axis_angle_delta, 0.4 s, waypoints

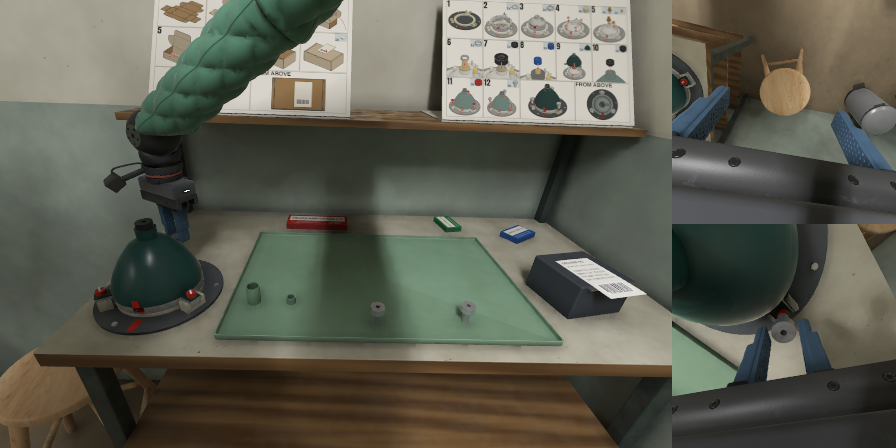R 832 108 82, 0 0 -100, 47 88 0, 31. L 572 438 296, 0 0 -100, 0 100 0, 110. Base. Camera 256 -224 401, 90 -1 -44, 1 -100 3

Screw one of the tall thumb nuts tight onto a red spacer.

right position: -0.1 0.1 0.0; rotation: 0.00 0.00 1.00 51.1
left position: 0.0 0.0 0.0; rotation: 0.99 0.08 -0.07 0.1
base: 0.0 0.0 0.0
